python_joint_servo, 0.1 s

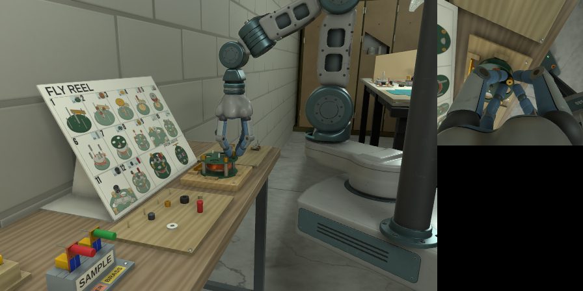R joints 9 -41 -9 134 0 55 -155, 436 107 75, 0 0 -100, -99 -13 0, 23, tips 0 -21 158, 21 0 158, 0 21 157, -21 0 158. Torso joints 583. Base. Camera -233 713 317, 75 -62 -25, -64 -77 -1
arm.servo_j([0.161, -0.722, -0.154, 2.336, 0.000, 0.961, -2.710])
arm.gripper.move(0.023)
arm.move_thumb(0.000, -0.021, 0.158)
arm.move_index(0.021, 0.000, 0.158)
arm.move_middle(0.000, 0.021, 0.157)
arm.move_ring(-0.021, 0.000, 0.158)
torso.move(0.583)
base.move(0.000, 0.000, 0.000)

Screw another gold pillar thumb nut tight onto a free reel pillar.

arm.servo_j([0.160, -0.721, -0.154, 2.336, 0.000, 0.960, -2.708])
arm.gripper.move(0.013)
arm.move_thumb(0.000, -0.015, 0.158)
arm.move_index(0.016, 0.000, 0.158)
arm.move_middle(0.000, 0.016, 0.157)
arm.move_ring(-0.017, 0.000, 0.158)
